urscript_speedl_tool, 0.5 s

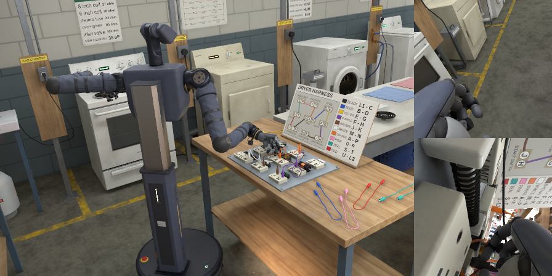R 293 829 1724, 14 45 -88, 99 -2 15, 3, tips 14 34 106, 18 59 110, 7 45 62, -10 43 56, -22 42 51. L -635 593 2176, 31 94 -14, -41 0 -91, 13, tips 17 -27 106, 18 -67 108, 6 -44 74, -10 -40 66, -21 -39 60. Base. Camera 865, -3 38 92, 100 8 0

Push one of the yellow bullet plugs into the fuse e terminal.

speedl(in_tool([-0.007, 0.002, -0.003, 0.00, 0.00, 0.00]), a=5) # right
rq_move(218) # right
set_thumb([0.005, -0.011, 0.001]) # right
set_index([0.000, 0.013, -0.002]) # right
set_middle([-0.002, -0.002, 0.020]) # right
set_ring([0.000, -0.005, 0.016]) # right
set_little([0.001, -0.005, 0.014]) # right
speedl(in_tool([0.000, 0.000, 0.000, 0.00, 0.00, 0.00]), a=5) # left
rq_move(219) # left
set_thumb([0.000, 0.000, 0.000]) # left
set_index([0.000, 0.000, 0.000]) # left
set_middle([0.000, 0.000, 0.000]) # left
set_ring([0.000, 0.000, 0.000]) # left
set_little([0.000, 0.000, 0.000]) # left
set_base([0.000, 0.000, 0.000])
